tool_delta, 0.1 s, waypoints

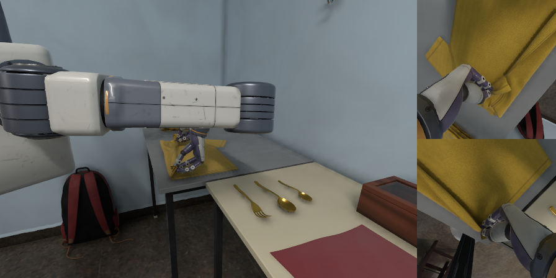R -112 325 689, -78 57 -27, 53 82 19, 0, tips 15 41 125, 22 51 126, 4 51 125, -12 47 122, -28 49 109. L -145 318 986, -70 68 22, -69 -72 5, 0, tips 14 -41 124, 22 -49 125, 4 -52 127, -12 -47 122, -27 -49 109. Camera 1142, 0 31 95, 100 0 0

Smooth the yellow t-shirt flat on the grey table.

R500504502509500500501t504531485i497480491m501492496r500501500l500500500 L500489508497508510500t505471486i496517492m500511494r500500500l500500500
